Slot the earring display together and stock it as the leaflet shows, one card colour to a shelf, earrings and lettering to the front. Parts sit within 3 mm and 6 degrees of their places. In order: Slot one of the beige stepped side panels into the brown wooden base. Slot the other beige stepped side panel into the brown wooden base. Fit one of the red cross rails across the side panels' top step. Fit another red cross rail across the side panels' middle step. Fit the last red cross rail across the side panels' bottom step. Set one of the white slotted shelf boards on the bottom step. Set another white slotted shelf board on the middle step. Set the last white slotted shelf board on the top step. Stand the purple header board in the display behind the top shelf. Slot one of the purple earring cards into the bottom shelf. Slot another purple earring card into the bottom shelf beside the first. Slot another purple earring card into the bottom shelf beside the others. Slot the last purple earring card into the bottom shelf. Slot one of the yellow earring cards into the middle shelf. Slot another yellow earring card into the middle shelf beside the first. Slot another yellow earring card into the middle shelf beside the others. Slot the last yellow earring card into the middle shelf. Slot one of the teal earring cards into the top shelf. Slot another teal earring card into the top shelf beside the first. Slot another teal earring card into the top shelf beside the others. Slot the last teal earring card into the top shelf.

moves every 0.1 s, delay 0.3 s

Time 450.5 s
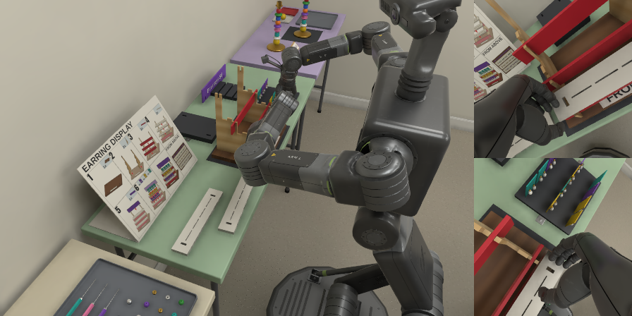C541 R538716576473586457527549583046t515516625i521577625m504578626r488579622l472580609e620639570 L521719518516599498591484463025t515473625i522433626m504433625r488433621l472431609e509665433

Ri499508502
Ri499509502m500505501
Ri500511502 Li500497501m500500501
R500505497i500512501m500506502 L499502498
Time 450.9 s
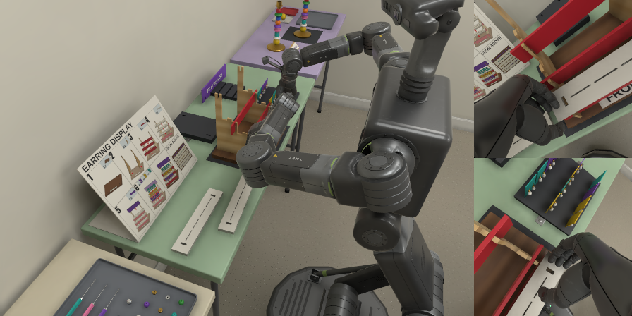C541 R538716576472587459527548583043t515516625i521572624m504575625r488579622l472580609e620640570 L521720518516599499592485463024t515473625i521435625m504433625r488433621l472431609e510665434

R499498499i500509500m500502501 L499501498
R499494499499500500500i500506500m501500500
R499495499i500503500m500499500 L500498498
R498498500i500495500 Li501499500
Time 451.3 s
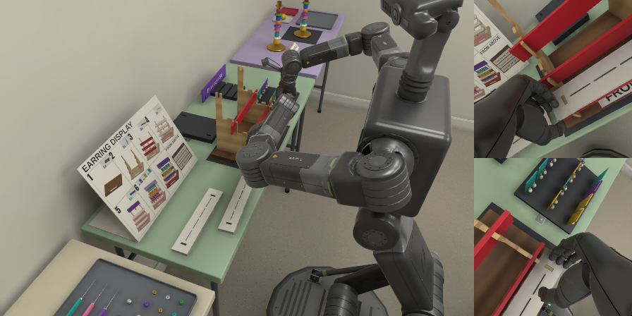C541 R538718575473586458527549583048t515516625i521579626m504579625r488579622l472580609e620640570 L521721518516599499591485463025t515473625i521433625m504433625r488433621l472431609e510666433

R497499500i500494500m500499500 L500498499i501500500
R498501500 L500499499i500501500
R499502499i500497500 L500500499
R501503499 L501501499
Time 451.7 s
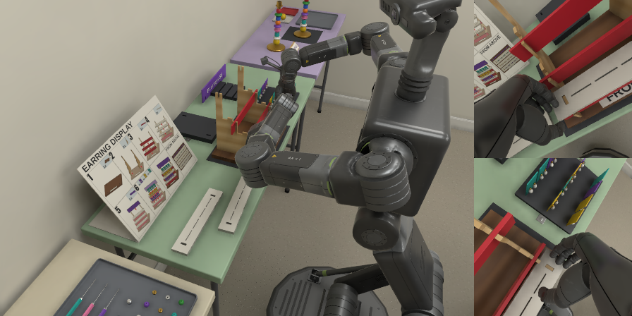C541 R538717576473586457527550582051t515516625i521584626m504579626r488579622l472580609e620640571 L521721518516599498592484463025t515473625i521432626m504433626r488433621l472431609e510666433

R501502498
R502501498 L501501499
hold
Ri500500499m499501500
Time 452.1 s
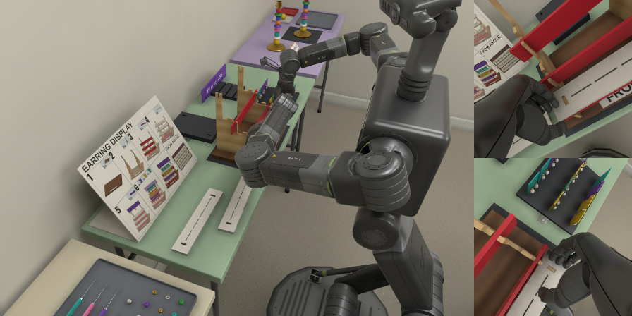C541 R537718576473586457527550582048t515515625i521578626m504578626r488579622l472580609e619640571 L521721518516599499592484463025t515473625i521433626m504433626r488433621l472431609e510666433

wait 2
R501497499t500499500i500502500m499503500r499501500l500501500 L501498498i501499500l500499500
R501493499i500501500 L501494498m500499500
R500488499m500503500 L500489499
R500484498m501500500 L500484498
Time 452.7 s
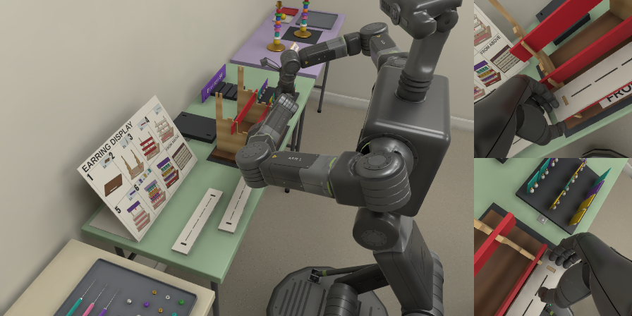C541 R537718576473586457527550582047t515515625i521577625m504577625r488578622l472580609e619640571 L521721518516599499592485463025t515473625i521434626m504433626r488433621l472431609e510666433

R500476496 L497478493i499500500
R500469491 L493475486
R498470475 L485486472e481493477
R497477458 L477501458e476500462
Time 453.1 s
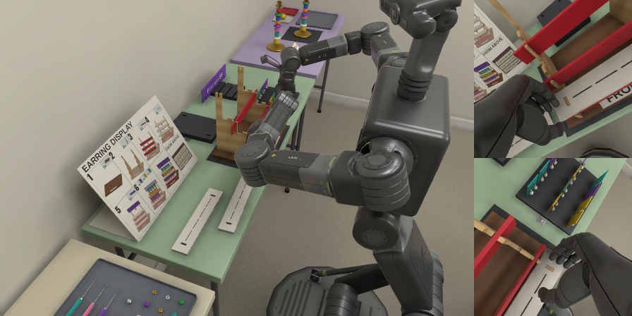C541 R537715576473586457527550582049t515515625i521578625m504580625r487579622l472581609e620639571 L521717518516599499591484463026t515473625i522433626m504432626r488433621l472430609e509665433

R495489447e491496501 L472510451e476505453
R493498444 L471512450e479506450
R491504443 L471512450e483505449
R488507443 L471512450e486503447
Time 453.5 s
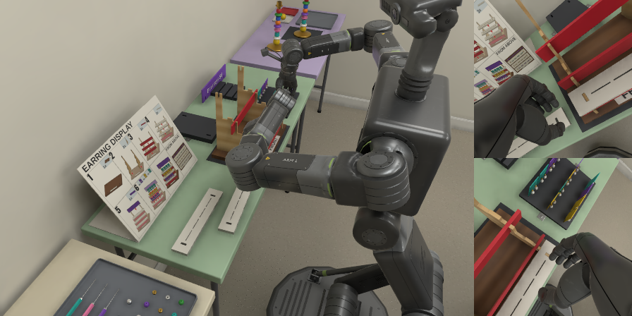C541 R537704567473586457527550582049t515515625i521578625m504579625r487579622l472581609e621637571 L515712508516599499592485463026t515473625i521433626m504432626r488433621l472430609e502662424

R485508445 L472510451e489500448
R482509446 L471510451e491498446
R478509448 L470509451e495498447
R475510449 L470508450e498496447
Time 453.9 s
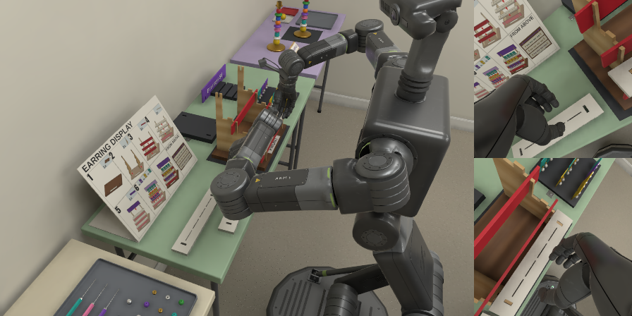C541 R533705545473586457527549582049t515515625i521578625m504579625r487579622l472581609e612637571 L503717489516599499591484463026t515473625i521433626m504432626r488433621l472430609e495664403

R471510451 L470507450e501494447
R468511454 L470508451e504492449
R465512457 L469507451e507491451
R463513459 L469506451e509490453
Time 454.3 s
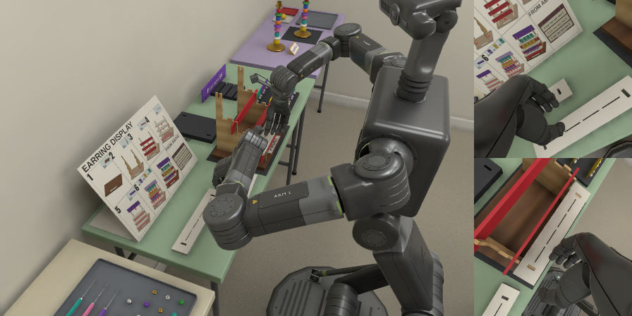C541 R524709525473586457528550582049t515515625i521578625m504579625r487579622l472581609e592641568 L491721469516599499591484463026t515473625i521433626m504432626r488433621l472430609e492664382

R461514462 L469506451e511490455
R458514464 L469505451e512489459
R456514467 L469505452e513489463
R455514470 L468504452e514489466
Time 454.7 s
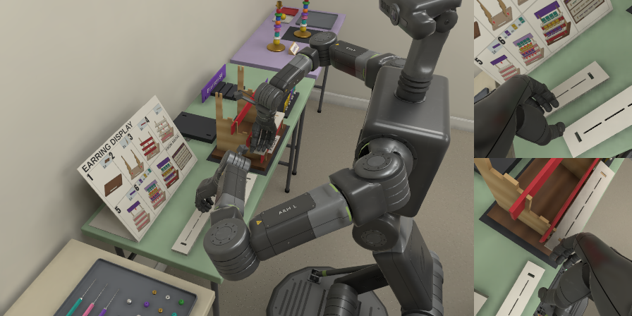C541 R511714507473586457528549582049t515515625i521578625m504579625r487579622l472581609e571645559 L479725450517599499591484463026t515473625i521433626m504432626r488433621l472430609e495660363

R455515472 L469505452e514488469
R456515474500499501500 L470505454
R465517479 L476508463
R477518487 L483511474
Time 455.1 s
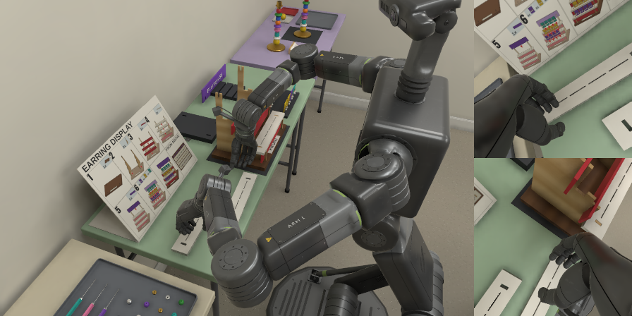C541 R493721494473586457528550582049t515515625i521578625m504579625r487579622l472581609e554650545 L466727431517599499591484463026t515473625i521433626m504432626r488433621l472430609e500656347

R490514495 L493511487
R497508500 L498507496
L502503501
R501501501
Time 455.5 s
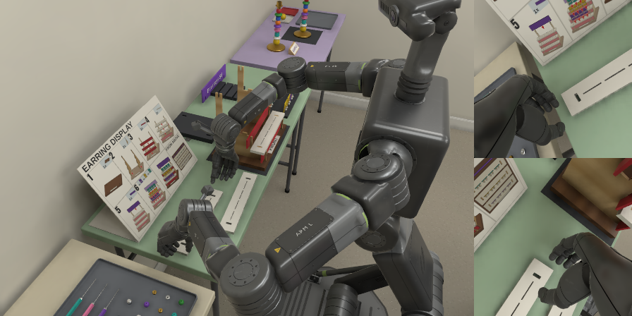C541 R478728484474586457527550583049t515515625i521578625m504579625r487579622l472581609e544655531 L456731415517599499591484463026t515473625i521433626m504432626r488433621l472430609e504653340

hold
hold
hold
R501507501t500503499i500499500r500498500l501498500 L500507501501499500500t500497499i500502499m500501499r500502500l500502500
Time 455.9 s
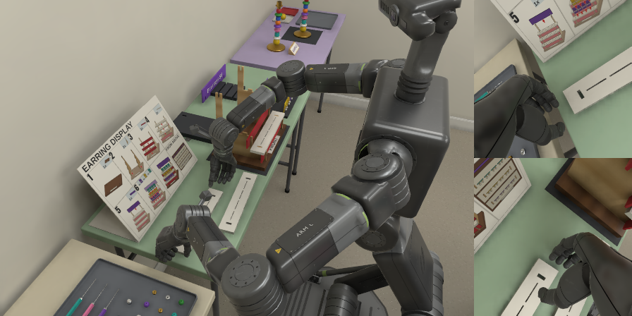C541 R477730484473586457526550583049t515515625i521578625m504579625r487579622l472581609e544656530 L455733414517599499591484463026t515473625i521433626m504432626r488433621l472430609e504654339

R500515501t501512499i500494500m500497500 L499515501t501491498i500505499m500503499
R500518500t500503500i500499500m500499500 L500518500t500497500i500502500m500501500
R500514500500500500500t501511498i500494499m500496499 L500514500t500491498i500504499m500503499
R502510500t500495500i500502500m500499500 L501510500t499504501i500499500m500500501
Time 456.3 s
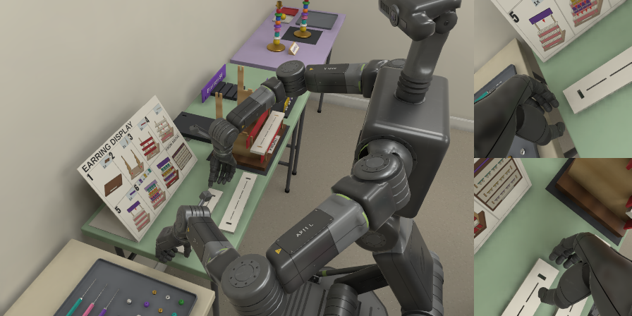C541 R477731484473586457526550583048t515515624i521578625m504579625r487579622l472581609e544656529 L455734414517599499592484463025t515473624i521433625m504433625r488433621l472431609e504655340

R502506501 L501505501
Rm500501501 Li500498501
L501500500
hold
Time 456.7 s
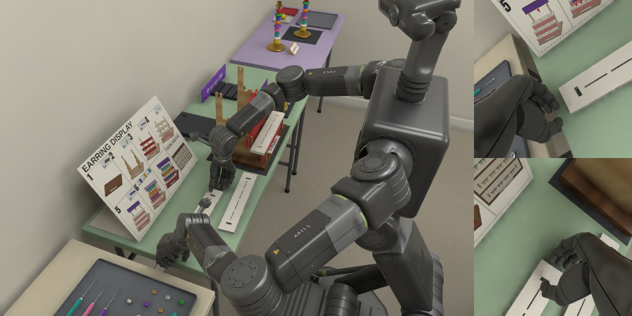C541 R477738484473586457527550583035t516524623i521573625m504576625r487578622l473579609e544660527 L455741414517599500592484463014t515465623i521437624m504435625r488434621l472432609e504658341

Lm500500499
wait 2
R500499497 L503498504
R499499494 L504498508
R497499490500501500500 L505499511500501500500
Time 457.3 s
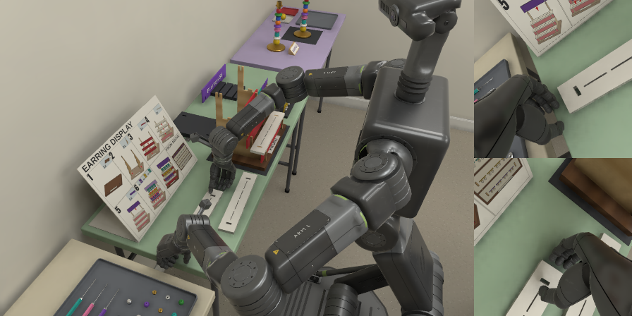C541 R477738484473586457527550583044t515517624i521577625m504577625r487578622l473579609e544660527 L455741414517599500592484463021t515471624i521435625m504435625r488434621l472432609e504658341

R497499489 L505499512
R498499492 L505499510
R499496493 L505496509i501499500
R501485494i500497500 L506484508
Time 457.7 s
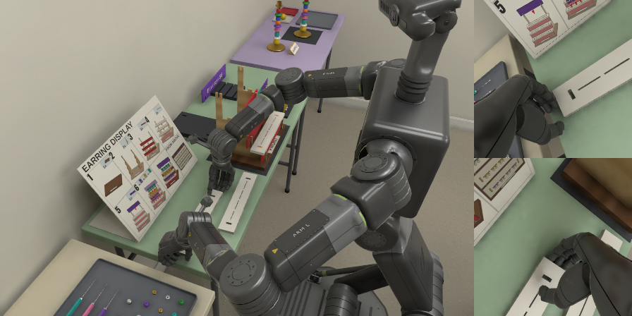C541 R476738482473586457527549583045t515517624i521578625m504578626r487578622l473579609e543660525 L456741417517599499592484463021t515471624i520435625m504435625r488434621l472432609e504659343

R504472497i500495500m500495499r501498499 L508471510i502499500e498487496
R516466504i500493500m500493499r501496499 L520465516
R529467511i500492500m500492499 L533467523
R539473517i500491500m500491499r500496500 L543472529
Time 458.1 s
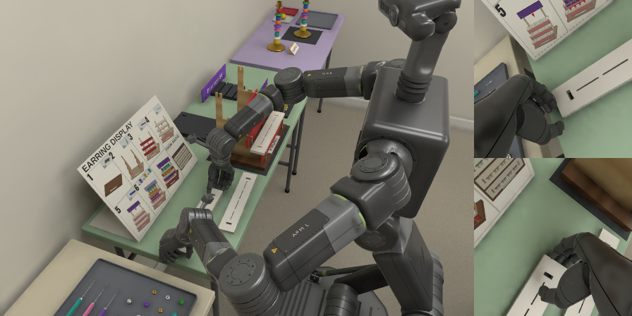C541 R476735481473587458528548583049t515517624i521582625m504582626r487580622l473579609e542660524 L456738417516599499592484464022t515471624i519435625m504435625r488434621l472432609e503659343

R542478520i500491500m500491499r500495500 L547477533
R542482522i500490499m500490498 L547481535i503500500
R541483523 L546482536i503500501
R539482525i500489499m500489498 L545482538e487505526
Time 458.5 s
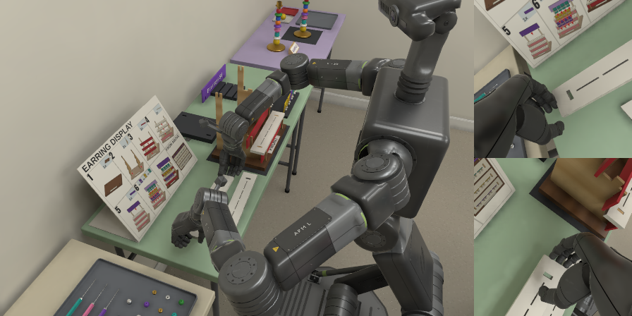C541 R487724488473587459528548583049t515517624i521580626m504581626r488579622l473579609e547653536 L468727424516599499592484464022t515471624i520434625m504435625r488434621l472432609e503655341

R538482527r501496499 L544482540i503501500e485505532
R536483530i500489499 L542482543e484507539
R534484532m500489498 L540482545i504501500e485510545
R531484533i500489498m500489498 L537482547e485508550
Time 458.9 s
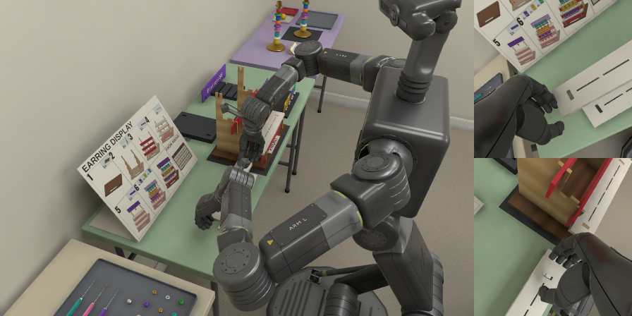C541 R503718500473587459528548583047t515517624i521579626m504579625r487578622l473579609e560649551 L484721436516599498592484465022t515471624i520434626m504435625r488434621l472432609e500657347

R529484534m500488498r500496500 L535482549e487507555
R525484537i500488498 L532483551e490505559
R522484538 L529483552e494504560
R518485539m500487498r500497500 L526484554e497502561
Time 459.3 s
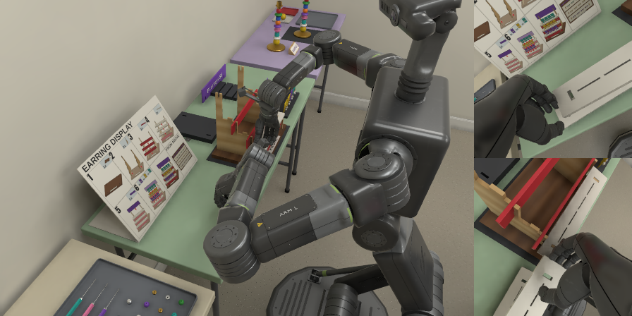C541 R517712515473587459528548583047t515517624i521578625m504579625r488577621l473579609e577644563 L497715451516599498592484465021t515471624i521435626m504435625r488434621l472432609e494660363

R515486540 L523485555e500500560
R512487541i500488499 L519485556i503499500
R508488542r499497499 L516485557
R505488542m500487497 L513487557
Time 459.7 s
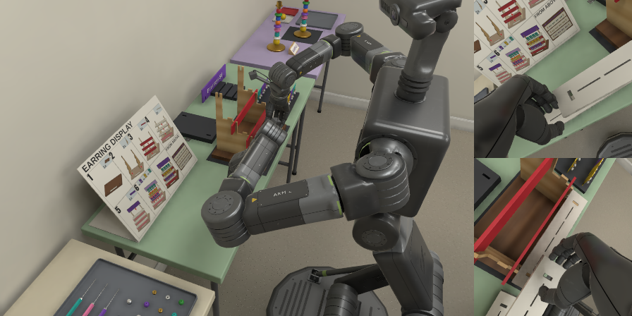C541 R526707534474587459529548583046t515517624i521578625m504579626r488577622l473579609e596639569 L506710469516599498592484465021t515471624i521435626m504435625r488434621l472432609e491661385

R502489543m500486497 L510487558
R499490544i500487498r500498500 L507487558e515489552
R496491544 L505488558e517485550
R493491543i499487498m500486497 L502490558e517477548
